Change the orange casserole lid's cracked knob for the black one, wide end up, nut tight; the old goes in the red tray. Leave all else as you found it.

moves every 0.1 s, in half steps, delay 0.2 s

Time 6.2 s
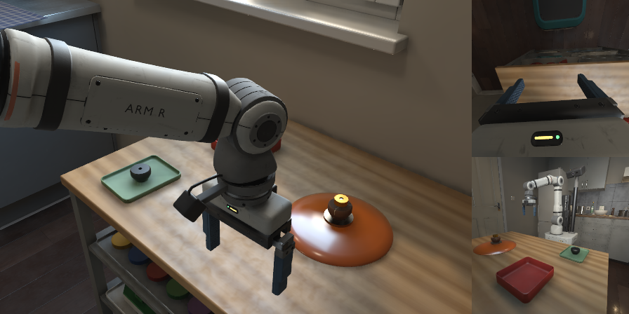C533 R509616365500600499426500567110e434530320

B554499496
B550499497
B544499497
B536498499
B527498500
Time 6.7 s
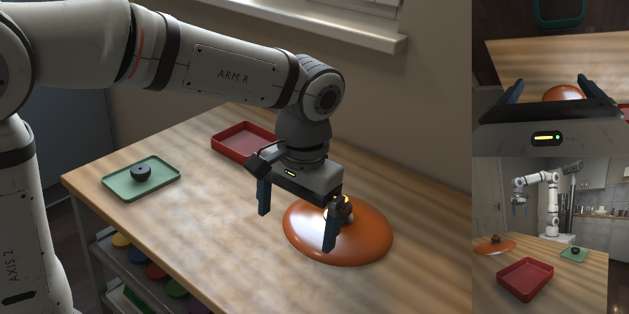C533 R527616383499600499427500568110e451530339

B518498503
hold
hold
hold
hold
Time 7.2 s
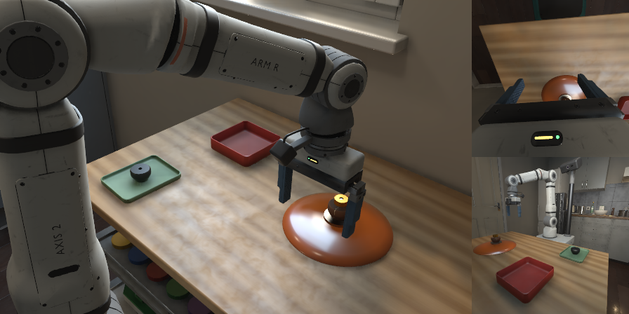C533 R533616388499600499428500569110e457530345

hold
hold
R508500515500514500460 B500500500
R518500534503530499460
R532504557503538499460
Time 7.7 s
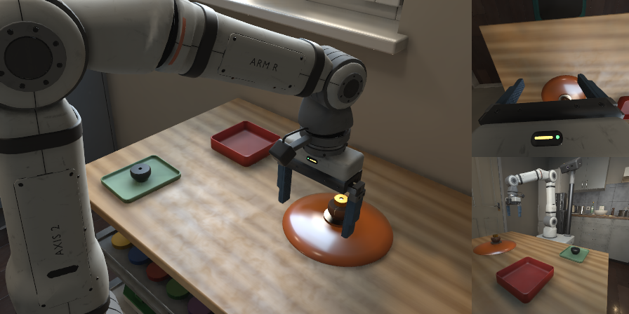C533 R533616389500600499429500571110e457530345

R539504569500538500460
R545508584500538500460
R549512593500538500464
R551518593502538501500
R553524594502538501500
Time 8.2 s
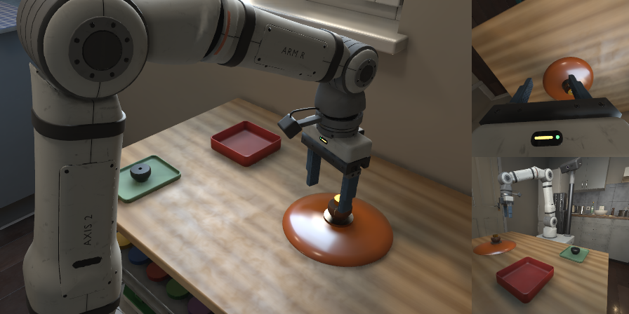C533 R543617407500600499456501590064e471533356

R549534588503538499500
R542542580501536498500
R534548560500538500500
R525550544500536500500
R513540522503530499500
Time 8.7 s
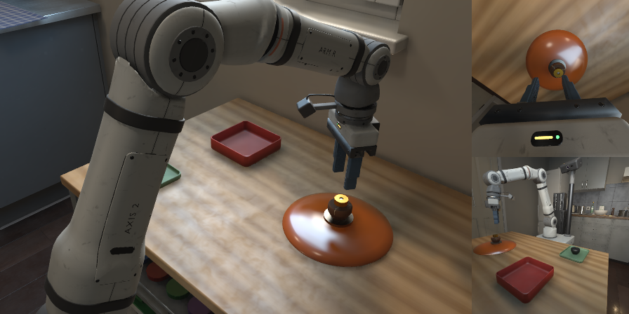C533 R555626428500600499488501599046e487540371

R504530509503522499500
R502516501
R500506500500504500500
hold
hold
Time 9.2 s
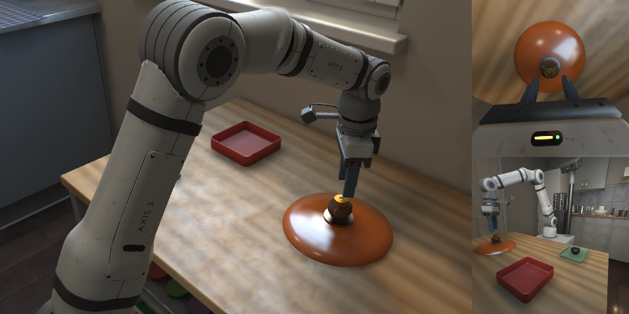C533 R556632431500600500504500600046e490543375

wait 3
R496522498500502500494
R492542498
R492548498
R496536500500500500504
R500524500
R500516500
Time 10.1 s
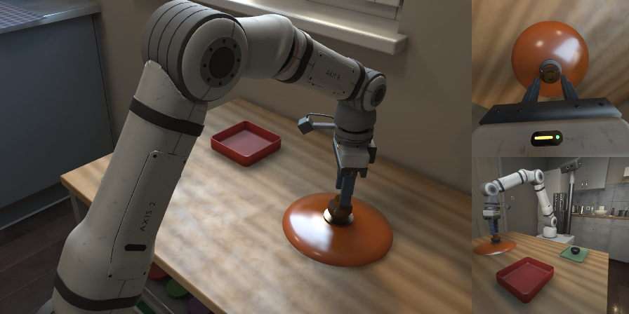C533 R555640430500600500505500600040e491544376

hold
R500502500
hold
R500500500500500500474
hold
hold
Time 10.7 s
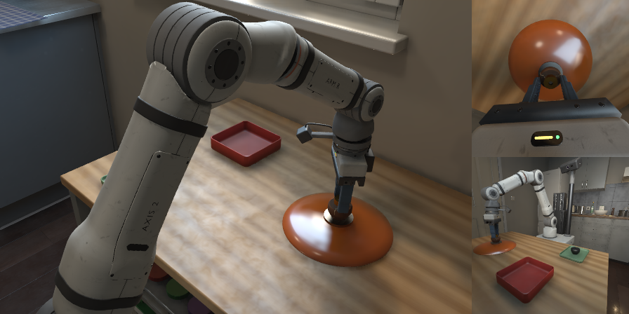C533 R555643431500600500505500600040e492544376

hold
hold
hold
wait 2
R501498498500454500500
R501498498501410498500
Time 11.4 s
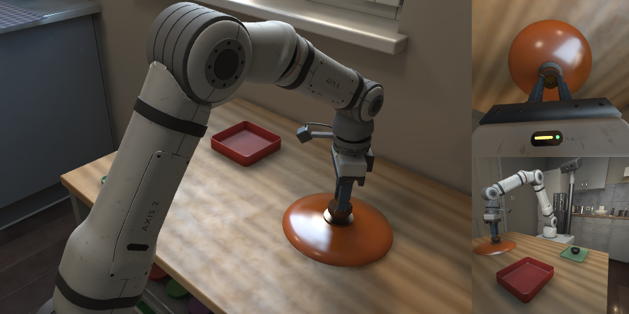C533 R555642431500600500505500600027e492544376

R501498498501384498500
R501498498499382497500
R501498498499380497500
R501498498499380497500
R501498498499382497500
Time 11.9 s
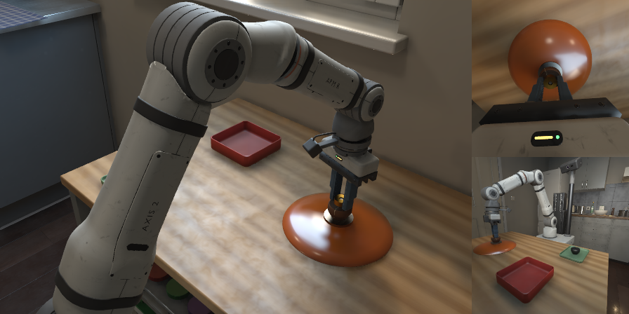C533 R555642431500600500433500574027e492544376

R501498498499382497500
R501498498499382497500
R501498498499382497500
R501498498499382497500
R501498498499382497500
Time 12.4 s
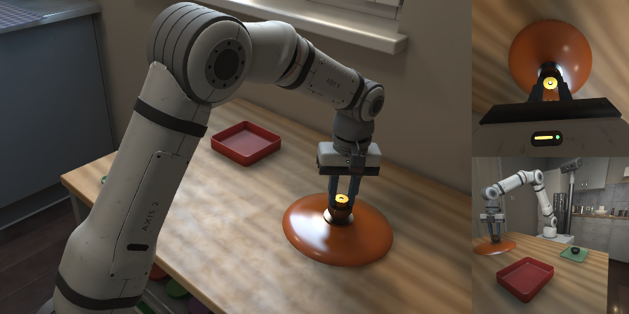C533 R555642431499600500402499482027e492544376

R501498498500382496500
R501498498500382496500
R501498498501382498500
R501498498501382498500
R501498498501382498500
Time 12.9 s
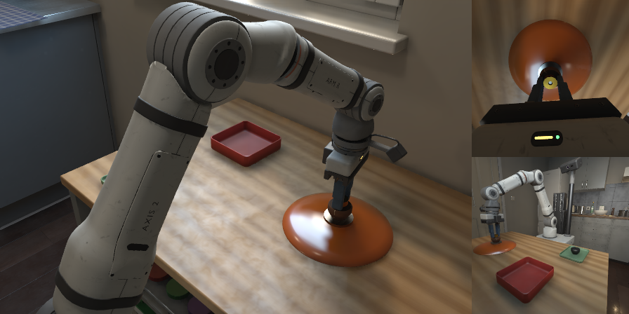C533 R555642431500600500464500407027e492544377

R501498498501388498515
R501498498501422498508
R501498498501468498500
R501498498501532498500
R500500500500586500500
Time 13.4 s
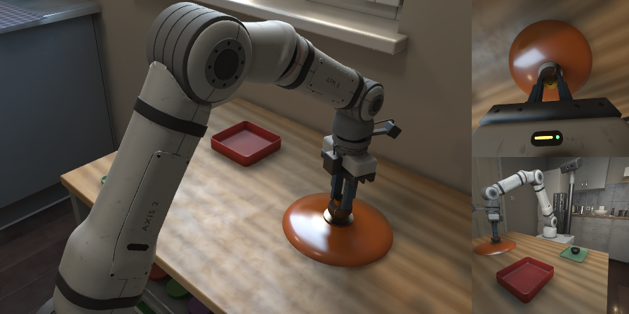C533 R555642431500600500546500411032e492544376

R499500502502616501500
R499500502502622501500
R500498500500620500500
R500500500499620502500
R500500500501620503500
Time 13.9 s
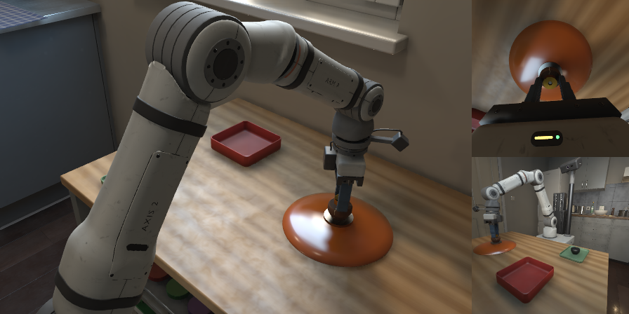C533 R555642431500600500470500405035e492544376

R500500500502622501500
R500498500500622500500
R500500500500620500500
R500500500499620502500
R500500500501620503500
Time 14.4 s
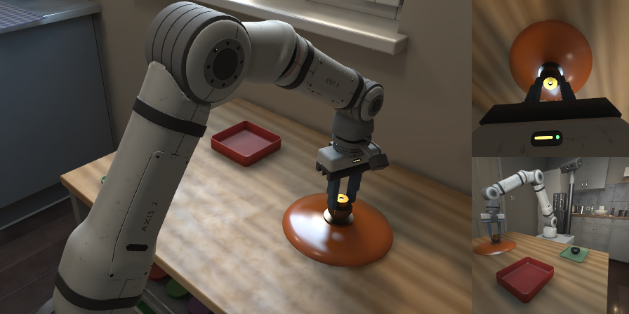C533 R555642431500600500402500478035e492544376

R500498500502622501500
R500500500500622500500
R498498499500622500500
R500500500501620503500
R500500500502620501500
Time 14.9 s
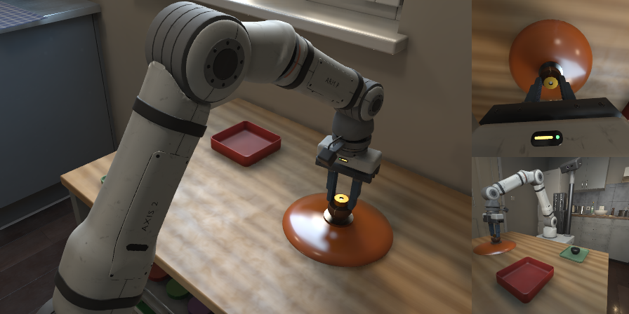C533 R555642431500600500432500573035e492544376

R500500500502620501500
R500500500500622500500
R500498500501622503500
R500500500501620503500
R500500500502620501500
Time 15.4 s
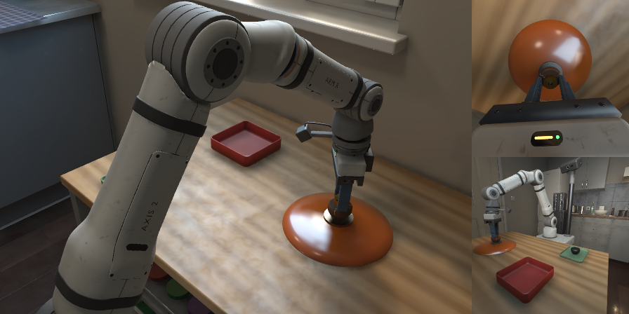C533 R555642430500600500529500596035e492544376

R499500497500620500500
R500498500500622500500
R500500500499622502500
R500500500502620501500
R500500500502620501500
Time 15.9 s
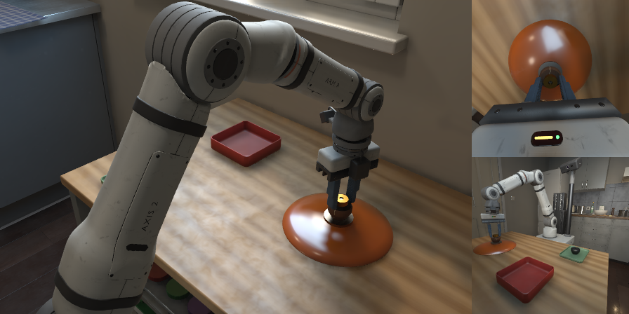C533 R555642431500600500597500523035e492544376

R500498500500614500480
R500498500500580500500
R500500500500540500500
R501500498500514500500
hold
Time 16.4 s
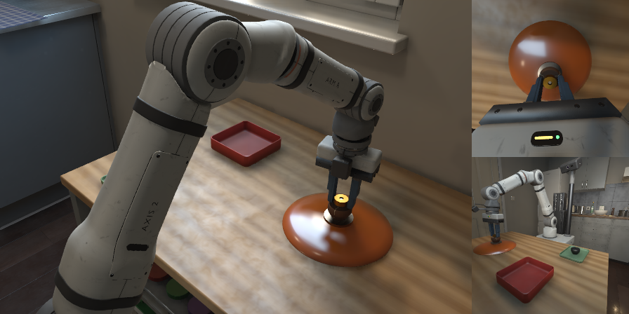C533 R555642431500600500581500441027e492544376

hold
hold
hold
R500500500500452500500
R500500500500406500500
R500500500500380500500
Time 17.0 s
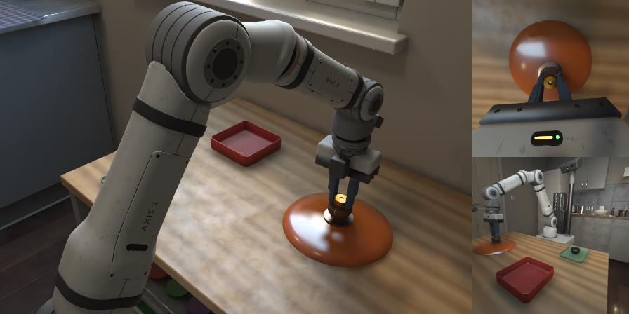C533 R555642431500600500579500439026e492544376

R500500500499380497500
R500500500499378497500
R500500500501378498500
R500500500500378500500
R500500500501380498500
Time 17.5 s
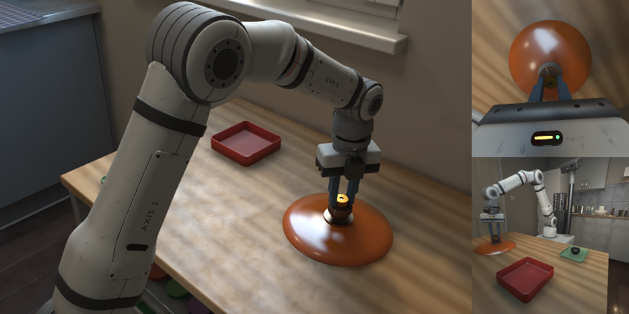C533 R555642431500600500594500535025e492544376

R500500500501380498500
R498500499499380497500
R498500499499378497500
R498500499501378498500
R498500499500378500500
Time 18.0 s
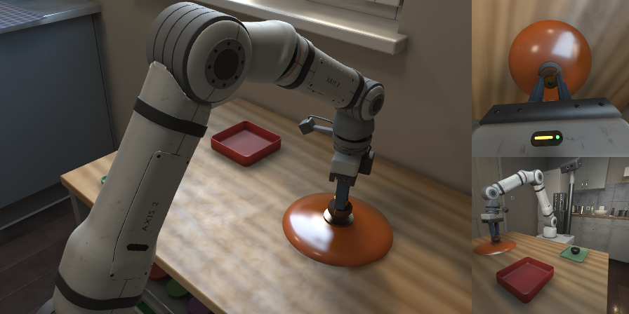C533 R555642431500600500517500599025e492544376

R498500499498380499500
R498500499499380497500
R498500499499378497500
R499500497499378497500
R499500497498378499500
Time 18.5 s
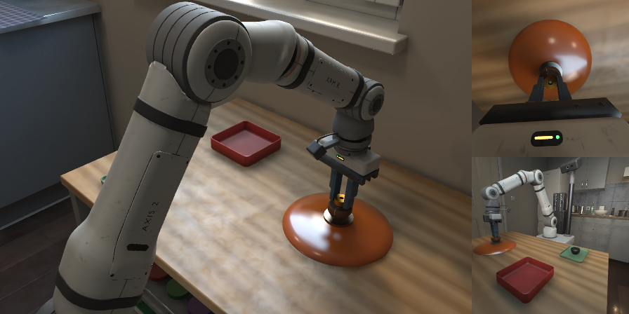C533 R555642431500600500424500564025e492544376

R499500497499380497500
R499500497499380497500
R499500497499380497500
R501500498499378497500
R501500498499378497500
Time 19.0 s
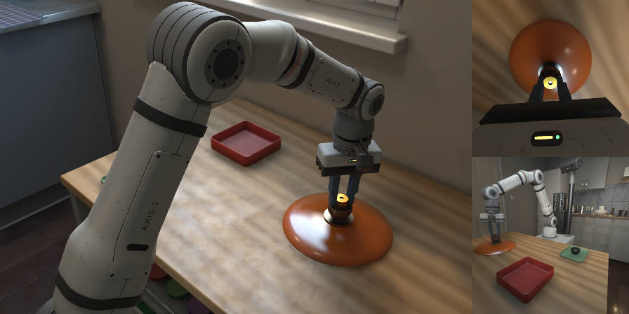C533 R555642431499600500406499467025e492544376

R501500498500378496500
R501500498500380496500
R501500498501380498500
R501500498501378498500
R501500498501384498515
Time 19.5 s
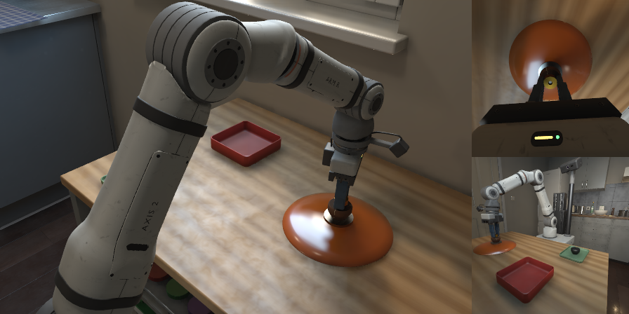C533 R555642431500600500481500402025e492544376

R501500498501420498510
R500500500501468498500
R500498500500534500500
R500498500500586500500
R500500500500614500500
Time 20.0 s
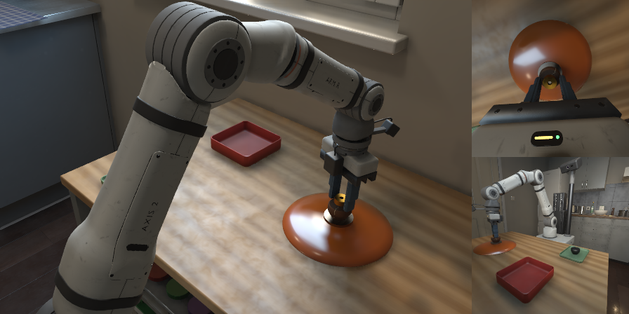C533 R555642431500600500545500411035e492544376

R500500500502620501500
R500500500502622501500
R500498500502622501500
R500498500499620502500
R500500500499620502500
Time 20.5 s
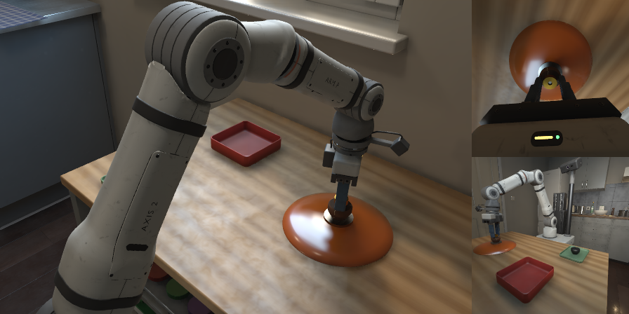C533 R555642430500600500451500413035e492544376

R500502500499622502500
R500500500500622500500
R500498500500620500500
R500498500502620501500
R498500499502622501500
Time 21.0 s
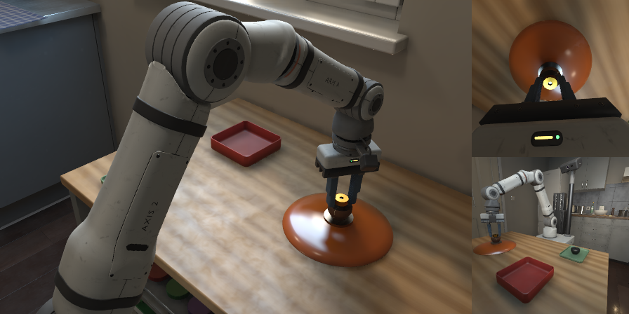C533 R555642430500600500400500499035e492544376

R500500500502622501500
R500500500499620502500
R500500500501620503500
R500500500502620501500
R500498500500622500500
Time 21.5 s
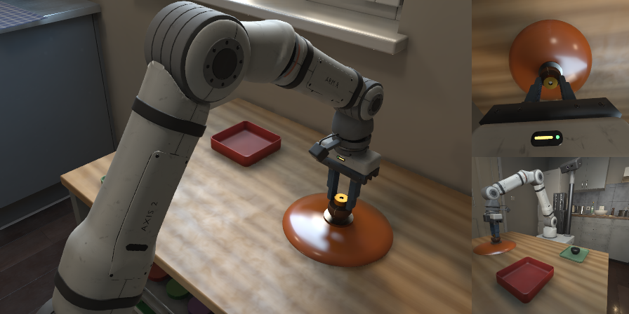C533 R555642430500600500448500586035e492544376

R500498500500622500500
R500500500501620503500
R498500499502620501500
R500500500502620501500
R500500500500622500500
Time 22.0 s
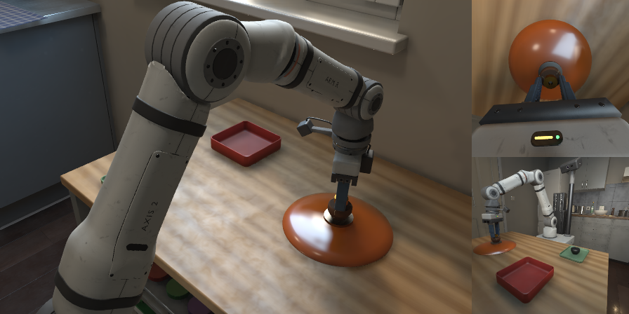C533 R555642430500600500548500588035e492544376

R500500500499622502500
R500500500499620502500
R500500500502620501500
R500498500502622501500
R500498500500614500480
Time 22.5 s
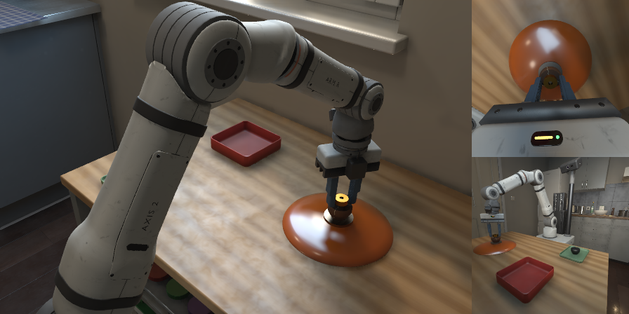C533 R555642431500600500600500503035e492544376

R500500500500580500500
R498500499500540500500
R500500500500514500500
hold
hold
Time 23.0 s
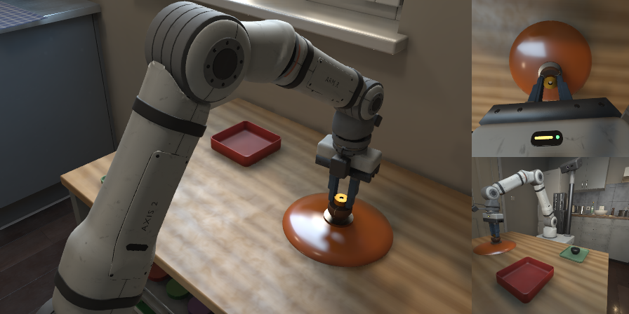C533 R555642431500600500579500439026e492544376

hold
hold
R500500500500452500500
R500500500500406500500
R499500497500380500500
R501500498501380498500
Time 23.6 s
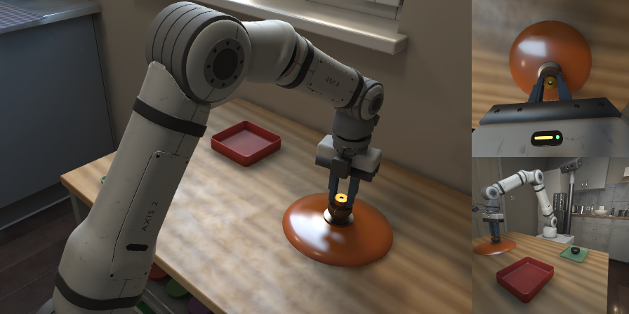C533 R555642431500600500593500464025e492544376

R501500498499380497500
R501500498499380497500
R501500498499378497500
R501500498499378497500
R501500498499380497500
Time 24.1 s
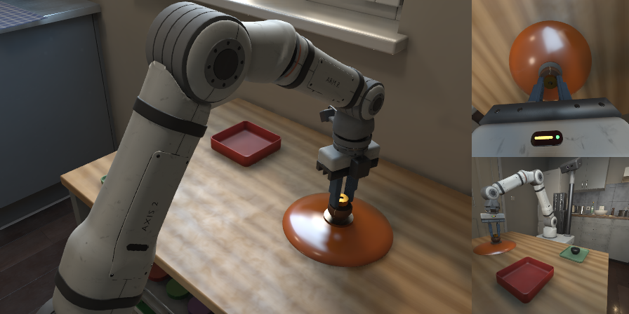C533 R555642431499600500578501562025e492544376

R501500498499380497500
R501500498501378498500
R501500498501378498500
R500500500501378498500
R500500500501380498500
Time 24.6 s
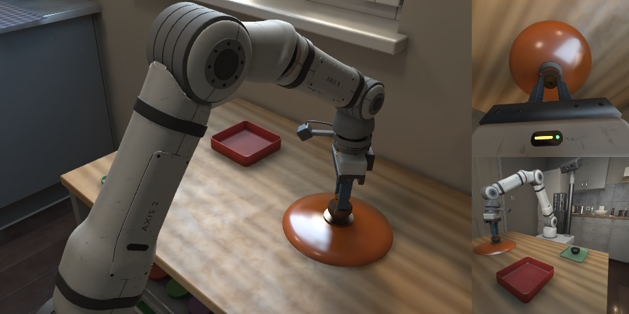C533 R555642431499600500486500599025e492544376

R500500500501380498500
R500500500501378498500
R500500500501378498500
R500500500501378498500
R500500500501380498500
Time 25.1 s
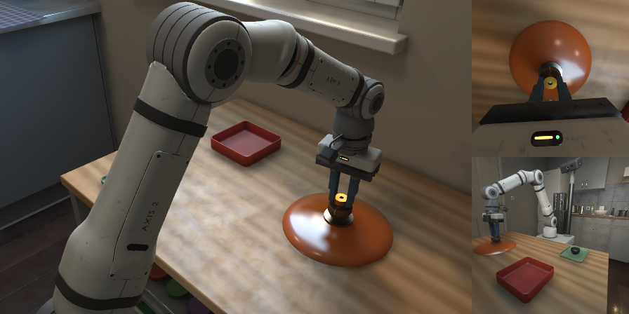C533 R555642431499600499407500537025e492544376

R500500500501380498500
R500500500501380498500
R500500500501378498500
R500500500501378498500
R500500500501378498500
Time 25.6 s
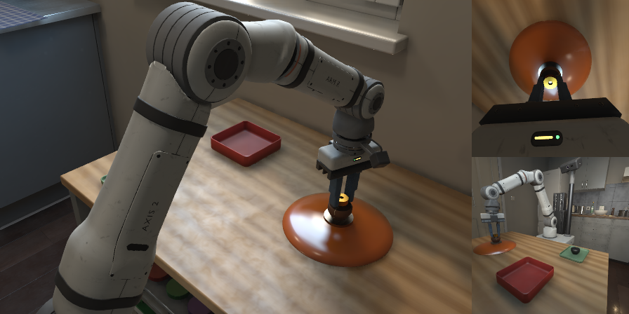C533 R555642431499600499421499439025e492544376

R500500500501380498500
R500500500501380498500
R500500500501378498500
R500500500503384499514
R500500500503420499510
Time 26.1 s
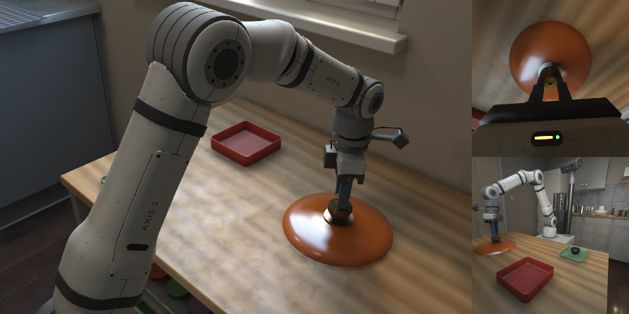C533 R555642431500600499513499401025e492544376

R500500500501468498500
R500498500500534500500
R500500500500586500500
R501500498502614501500
R498500499500620500500
